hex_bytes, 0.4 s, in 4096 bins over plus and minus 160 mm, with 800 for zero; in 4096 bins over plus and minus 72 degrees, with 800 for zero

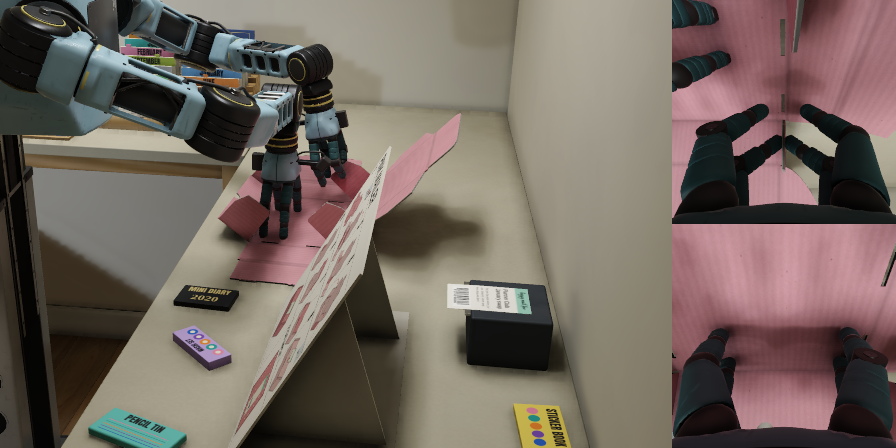R -86 641 1558, 0 100 0, -15 0 -99, 112, tips 18 -66 131, 19 66 131, -19 66 131, -19 -66 131. L 11 595 1679, 23 97 -4, 17 0 98, 32, tips 19 24 131, 19 -24 131, -19 -7 126, -19 7 126. Base. Camera 655, 1 39 92, 100 -3 0

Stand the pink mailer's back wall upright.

80080080080080080019D8008008008008008008008008008008008009248008C9800800800B7A800800800800800800800800800800800800800800800
